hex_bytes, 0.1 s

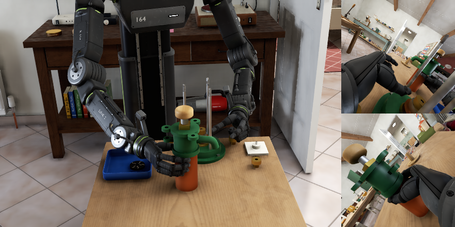R 16 557 928, 99 0 -13, -13 0 -99, 49, tips 12 9 106, 17 71 107, 3 71 105, -10 72 102, -23 73 92. L 122 569 1057, -75 16 -64, -61 20 76, 48, tips 14 3 104, 12 -79 105, 5 -37 62, -9 -34 56, -18 -33 50. Base. Camera 649, -2 43 90, 100 4 0

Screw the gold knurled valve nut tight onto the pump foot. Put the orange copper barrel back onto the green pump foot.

8008008008008008009328008008008008008008008008008008008008008008008008008008008008006EC800800800800800800800800800800800800800800800800800800
